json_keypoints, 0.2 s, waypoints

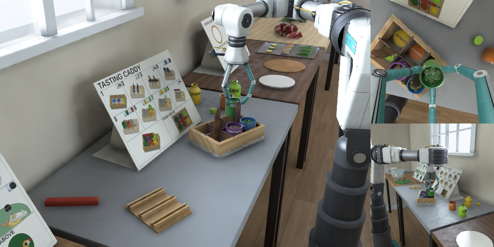R 364 -273 123, 1 0 -100, -48 -88 -1, 49, tips 0 -30 198, 26 16 199, -27 16 199. Base. Camera 321 1087 693, 14 -89 -44, -99 -16 0
{"arm": {"points": [363.6, -272.9, 243.4, 380.9, -242.6, 123.6, 347.7, -302.6, 123.2], "thumb": [0.0, -30.4, 198.0], "index": [26.0, 16.0, 198.6], "middle": [-26.6, 16.2, 198.9]}, "base": [0.0, 0.0, 0.000]}

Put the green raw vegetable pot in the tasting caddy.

{"arm": {"points": [359.1, -268.7, 234.6, 373.0, -245.9, 114.6, 346.6, -292.6, 114.6], "thumb": [0.0, -4.9, 190.7], "index": [-7.8, -3.2, 185.6], "middle": [7.5, -2.9, 185.9]}, "base": [0.0, 0.1, 0.000]}
